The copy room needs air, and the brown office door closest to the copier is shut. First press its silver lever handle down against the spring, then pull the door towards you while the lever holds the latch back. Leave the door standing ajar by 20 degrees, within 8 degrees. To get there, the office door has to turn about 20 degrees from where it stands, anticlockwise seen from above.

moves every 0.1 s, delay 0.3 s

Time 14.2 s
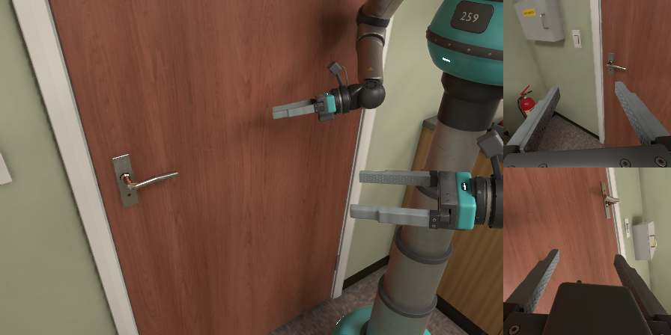C533 R514601466402521500495472404080e583557525 L539584359408518535536501593080e647583379

hold
R500503500 L500503500
R500510500e500509500 L500510500e500509500
R500517500e500518500 L500518500e500518500
R500523500e500522500 L500523500e500522500
R500524500e501523499 L500524500e500521501
R500523500e501522499 L500523500e500521501
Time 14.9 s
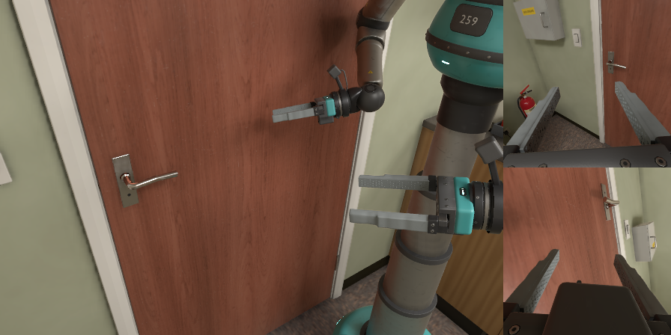C533 R514604466402521500495472404080e584558524 L539587359408518535535501593080e647585379

R500518500e499519501 L500518500e500521499
R500510500e498514502 L500510500e500517498
hold
hold
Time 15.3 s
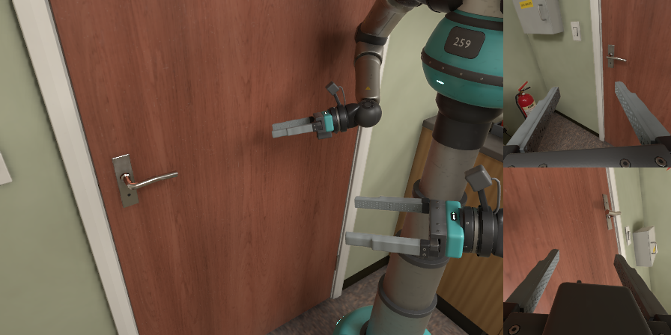C533 R514614466402520500495472404080e584568524 L539597359408518535535501593080e647594380

hold
hold
R499500500499501500500
R495500498495505499500
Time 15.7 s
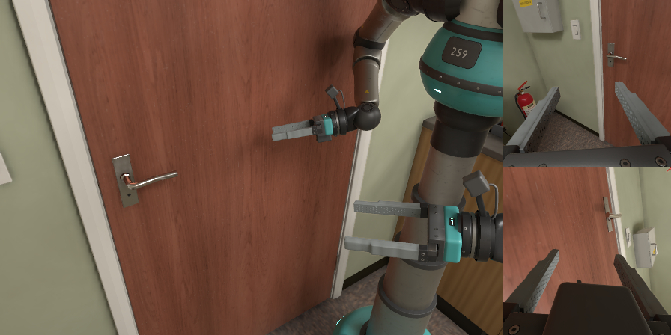C533 R514616466402520500495472404080e583572525 L539599359408518535536501593080e647598379

R491499496490509498495 L500500500
R487497494488511497500
R483496493487512497493
R481497492487513498500
R482498491487513498497
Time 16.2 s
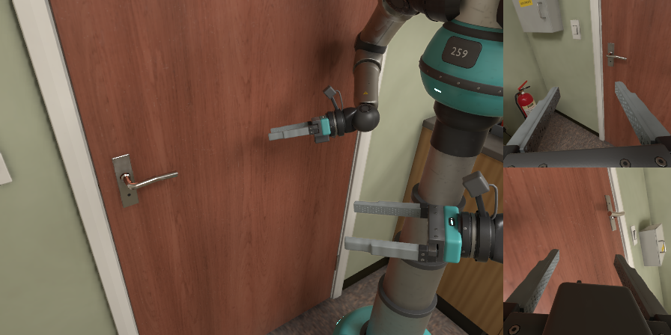C533 R512616466403522505487465407080e584575522 L539599359408518535535501593080e647598379

R482497491487513497500
R482497492487512497496
R482498492487512497500
R482499491487513497500
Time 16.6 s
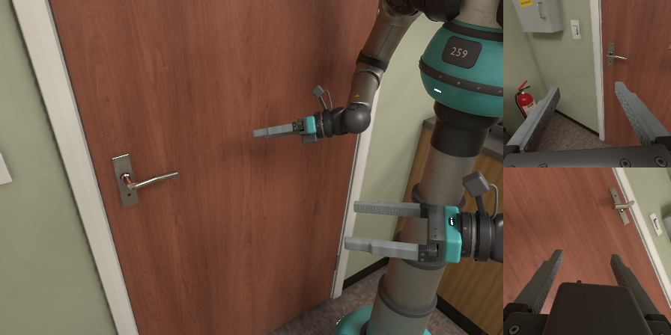C533 R505614463405527517471450418070e585585512 L539599359408518535535501593080e647598379

R481499491487513498500
R481499491487512498494
R482500491487512497500
R482500491487512497497
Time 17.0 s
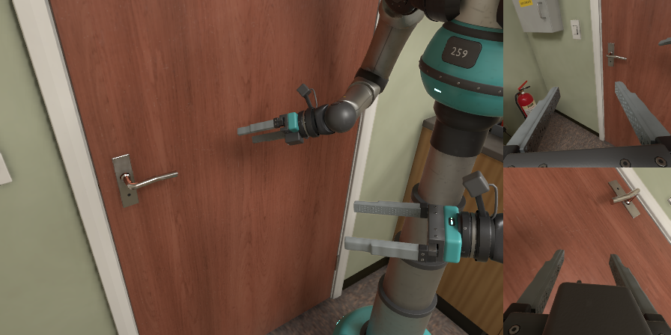C533 R496613459412537530452436440066e581593499 L539599359408518535535501593080e647598379

R482500491487513498500
R482501491487513498497
R482502491486512497500
R482502492486512497497
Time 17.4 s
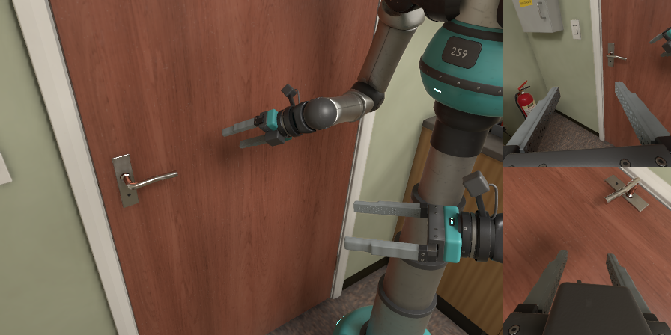C533 R487613455420547538441428463057e575598484 L539599359408518535535501594080e647598379

R482502491487513498500
R482503491487513497497
R481504491487512497500
R481504492487512498497
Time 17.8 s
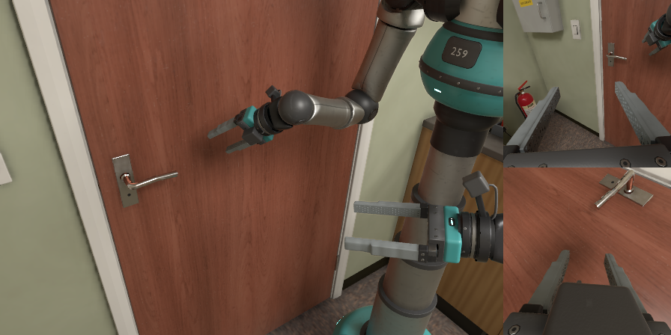C533 R480613452429557542434426488051e567599470 L539599359408518535535501594080e647598379

R482505492487512498500
R482506491487512497500
R482506491487512497500
R482507492487513498500
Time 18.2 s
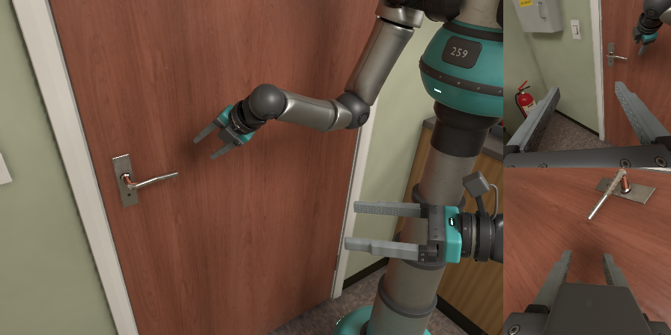C533 R471615448441569542432429519045e558596458 L539599359408518535535501594080e647598379

R482509493487513498500
R482509493487512497500
R482510493487512497500
R483511494487512498500
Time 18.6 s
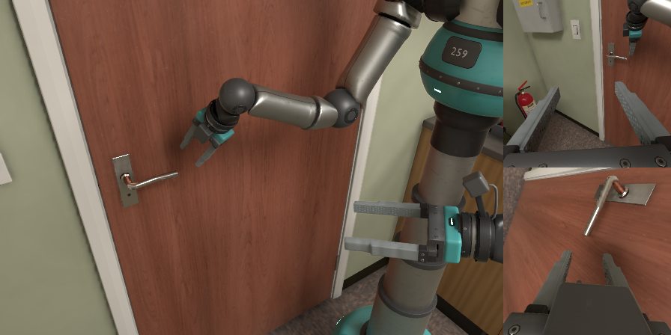C533 R464618445450578539435437542045e550590450 L539599359408518535535501594080e647598379

R487509496488511498500
R492506497491509498500
R496503498495505499500
hold
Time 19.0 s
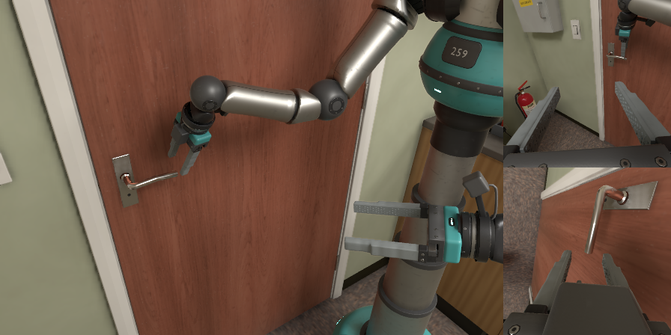C533 R454623442461587530444452568045e541583445 L539599359408518535535501594080e647598379

hold
R493511507
R486522513
R484528515
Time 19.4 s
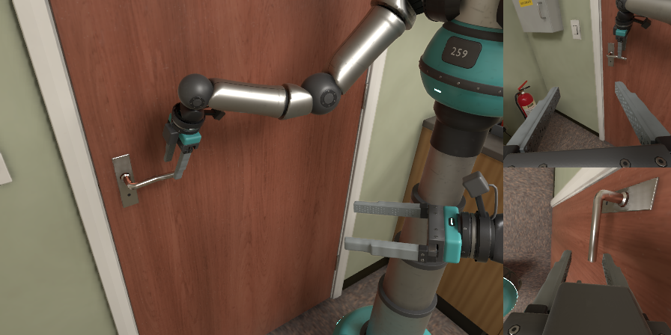C533 R452625441465590525450460577045e537579444 L539599359408518535535501593080e647598379

R486528512500500501460
R491522507500500501460
R494513503500500500460
R497506501
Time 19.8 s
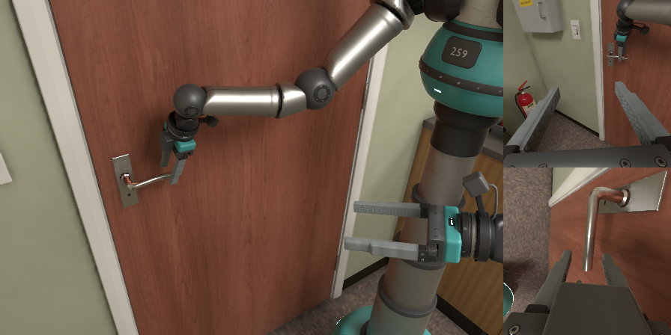C533 R447633446466590525450459576045e533577447 L539599359408518535535501593080e647598379

R499501501
R500500500499500501460
hold
R501500500500500500500
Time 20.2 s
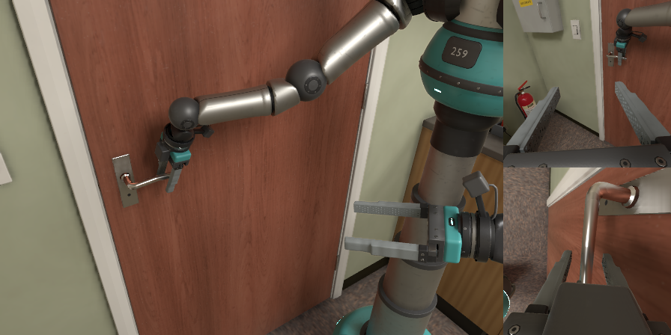C533 R445639448465590526450459576044e530573448 L539599359408518535535501593080e647598379

hold
hold
hold
R498507500497501505500
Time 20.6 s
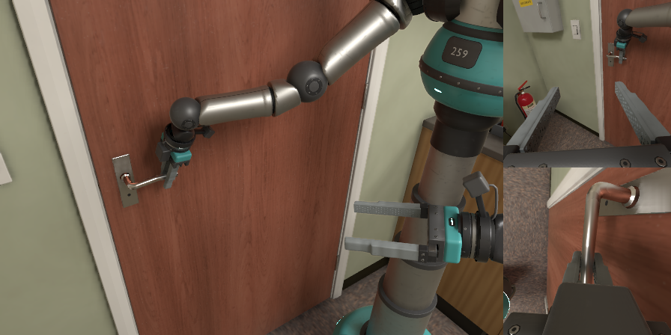C533 R445639448465590525450459576016e530574448 L539599359408518535535501593080e647598379

R496514498493501511500
R493522496490501514500
R490526494490501514500
R487526493490501514500
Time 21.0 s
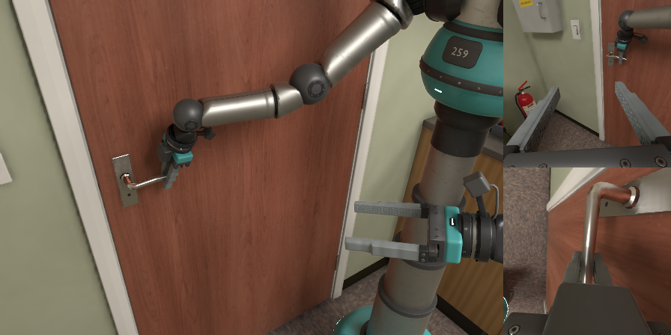C533 R444641447460589522451459577016e532576449 L539599359408518535535501593080e647598379

R486524491491501513500
R486519491492500512500
R489514491493499511500
R495509491496498506500
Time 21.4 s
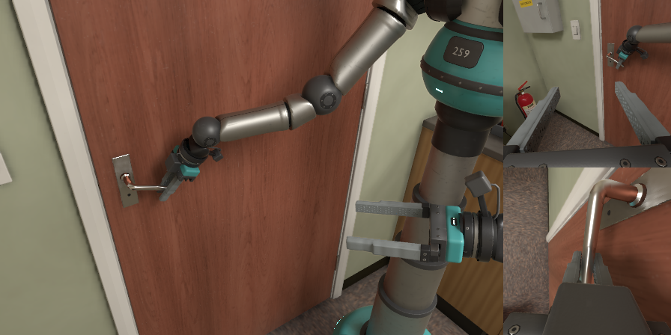C533 R441649445441580510462461584016e539584452 L540598359408518535535501593080e647598379

R501506488500497502500
R509505480501495500500
R516505471501494500500
R523506464501493499500
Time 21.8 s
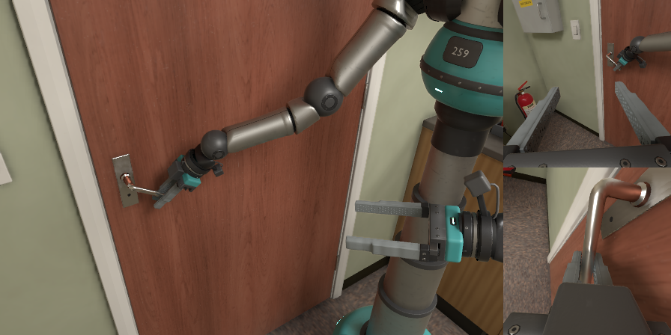C533 R438652443431572504467464587016e541585453 L540598359408518535535501593080e647598379

R528505461501492499500
R533504460503491497500
R538501461505491495500
R543497465508490491500
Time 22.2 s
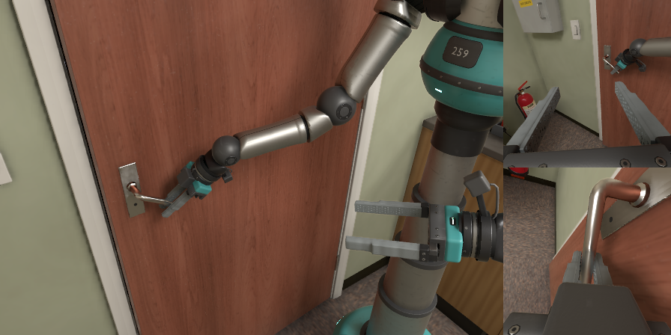C533 R444652434430572499462464585016e548590451 L539599359408518535536501593080e647598379

R546493469511490489500
R546490473512491488500
R544489476511492489500e514500491
R539489479510494490500e505501499
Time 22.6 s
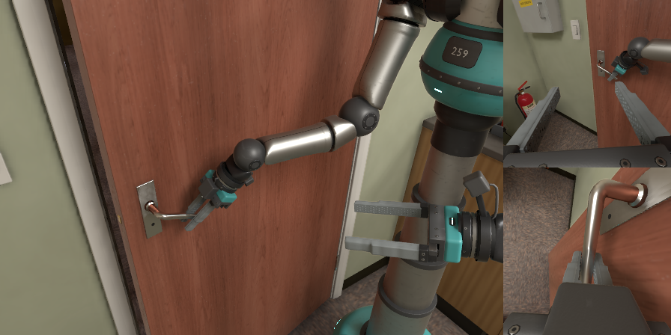C533 R463649418438578497447462576016e561594446 L539599359408518535536501593080e647598379

R535489483509495491500e501500499
R528490487507496492500e499499497
R523492491506497494500e497498498
R516493495505499495500e495498500
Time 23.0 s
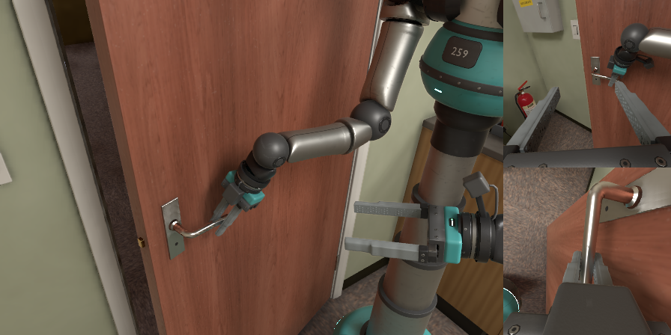C533 R481643407451587505433458562016e566594442 L539599359408518535536501593080e647598379

R512495498503500496500e495498499
R505494502502501498500e497499499
R502494503e498499499
hold
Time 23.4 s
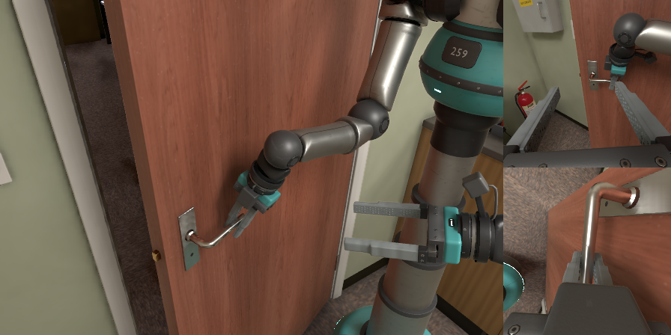C533 R489640402458590511426460554016e565593441 L539599359408518535535501593080e647598379

hold
R502494503501501501529
R503492503501501501537
R506487500
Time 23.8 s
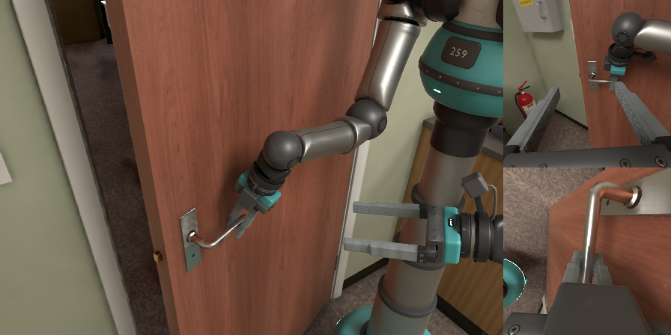C533 R490640402460591512426460554016e564593441 L539599359408518535535501593080e647598379

R508484497499501500533
R514470494e499500501
R522457493e496499499
R526453491501500500500e495497495
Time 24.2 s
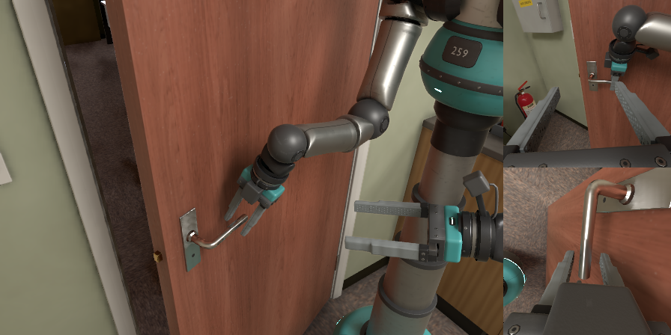C533 R492636403459590512427459554042e564593441 L539599359408518535536501593080e647598379

R526458489e495495491
R516475492e496496493
R506491497
hold
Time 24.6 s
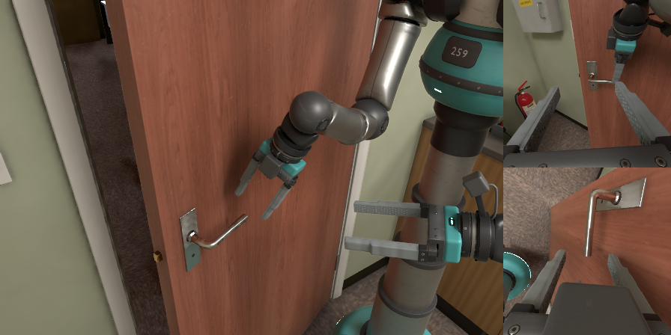C533 R501618399458590512427459554061e564593440 L539599359408518535536501593080e647598379

hold
hold
hold
hold
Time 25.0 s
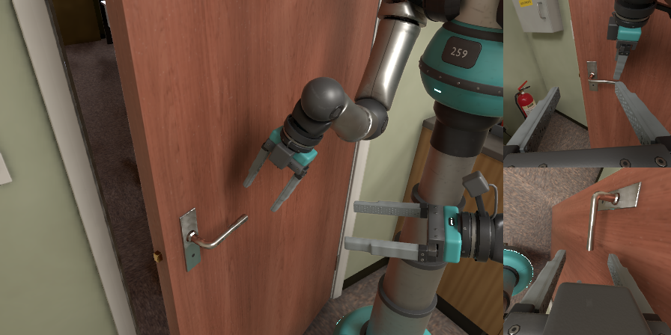C533 R504614398459590513427459554061e563592438 L539599359408518535535501593080e647598379

hold
hold
hold
hold
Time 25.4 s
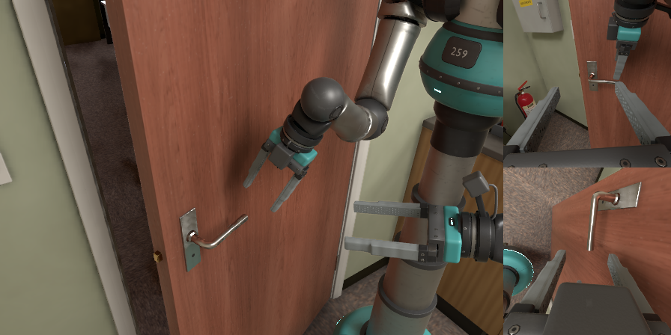C533 R504614398459590513427459554061e563592438 L539599359408518535535501593080e647598379

hold
hold
hold
hold
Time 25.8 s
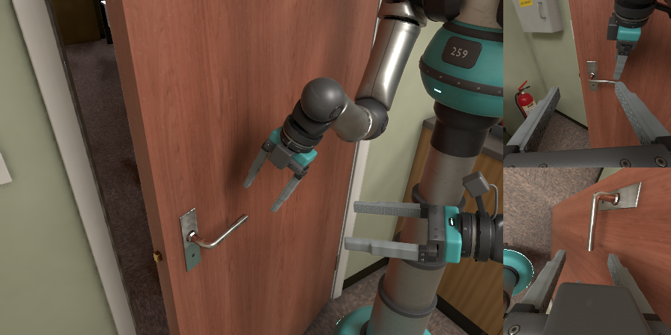C533 R504614398459590513427459554061e563592438 L539599359408518535535501593080e647598379

done
